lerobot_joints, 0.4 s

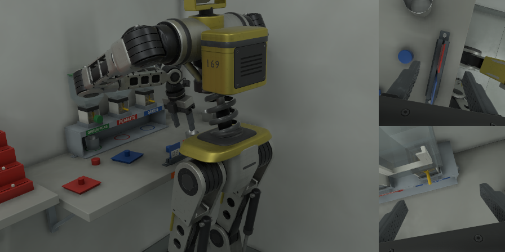R joints 62 53 -60 112 55 -84 49, 510 -229 259, 48 2 -88, 6 -100 1, 110. L joints 65 8 -99 113 57 -75 24, 256 -92 122, 2 -26 -96, -100 -10 0, 64. Torso joints 461. Base. Camera -812 870 610, 70 -64 -32, -69 -72 -4
{"right_j1.pos": 62.4, "right_j2.pos": 52.6, "right_j3.pos": -60.0, "right_j4.pos": 111.8, "right_j5.pos": 55.3, "right_j6.pos": -84.2, "right_j7.pos": 48.8, "right_grip.pos": 100, "left_j1.pos": 65.3, "left_j2.pos": 7.9, "left_j3.pos": -98.7, "left_j4.pos": 112.9, "left_j5.pos": 57.0, "left_j6.pos": -74.9, "left_j7.pos": 23.5, "left_grip.pos": 59, "t1.pos": 461.1, "forward.pos": 0.0, "left.pos": 0.0, "turn_left.pos": 0.0}

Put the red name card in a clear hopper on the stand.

{"right_j1.pos": 61.4, "right_j2.pos": 53.3, "right_j3.pos": -60.0, "right_j4.pos": 112.4, "right_j5.pos": 54.6, "right_j6.pos": -82.8, "right_j7.pos": 49.1, "right_grip.pos": 100, "left_j1.pos": 64.7, "left_j2.pos": 7.6, "left_j3.pos": -99.1, "left_j4.pos": 112.2, "left_j5.pos": 56.2, "left_j6.pos": -74.4, "left_j7.pos": 23.3, "left_grip.pos": 59, "t1.pos": 461.1, "forward.pos": 0.0, "left.pos": 0.0, "turn_left.pos": 0.0}
